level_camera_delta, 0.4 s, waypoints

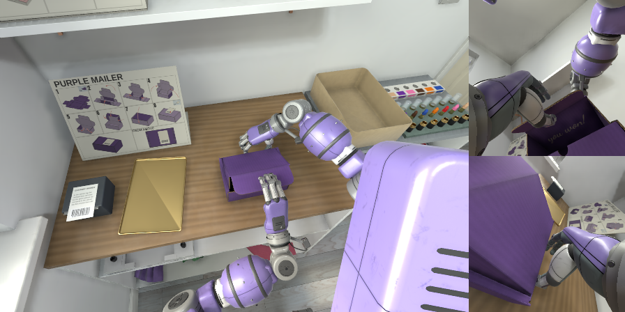R 81 686 510, -3 98 17, -99 -1 -16, 62, tips 19 8 124, 24 86 125, 4 86 125, -12 86 122. L 103 603 324, -22 11 97, 2 99 -11, 37, tips 15 -21 124, 21 -73 126, 4 -74 126, -12 -73 122. Base. Camera 1548, 0 82 57, 100 0 0

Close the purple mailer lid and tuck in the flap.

R500500500500500500501t496500500i497500500m500500500r500500500 L500492500508500502499t500500500i500500500m500500500r500500499 B500500500
